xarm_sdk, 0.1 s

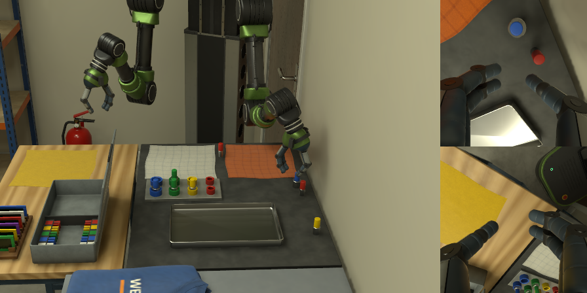R 440 -242 988, 0 0 -100, -86 51 0, 40, tips 0 -29 145, 12 28 146, -12 28 146. L 479 502 914, -2 -6 -100, 21 98 -6, 32, tips 0 25 145, 12 -24 146, -12 -24 146. Base. Camera 2124 862 1868, -83 -31 -46, -36 93 2
right.set_servo_cartesian([440.4, -242.0, 988.0, -180.0, 0.0, -120.3])
right.set_gripper_position(269)
right.move_thumb(0.0, -29.1, 145.4)
right.move_index(11.5, 27.8, 146.3)
right.move_middle(-11.5, 27.8, 146.3)
left.set_servo_cartesian([479.1, 502.2, 914.1, -176.5, -0.3, 167.7])
left.set_gripper_position(215)
left.move_thumb(0.0, 24.9, 145.3)
left.move_index(11.5, -24.3, 146.3)
left.move_middle(-11.5, -23.9, 146.4)
base.move(0.0, 0.0, 0.0)

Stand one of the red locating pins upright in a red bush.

right.set_servo_cartesian([440.4, -241.9, 988.0, -180.0, 0.0, -120.3])
right.set_gripper_position(268)
right.move_thumb(0.0, -28.6, 145.6)
right.move_index(11.5, 27.6, 146.2)
right.move_middle(-11.5, 27.6, 146.2)
left.set_servo_cartesian([467.1, 541.7, 905.4, -177.0, -0.4, 168.9])
left.set_gripper_position(216)
left.move_thumb(0.0, 24.9, 145.2)
left.move_index(11.5, -24.4, 146.2)
left.move_middle(-11.5, -23.6, 146.3)
base.move(0.0, 0.1, 0.0)
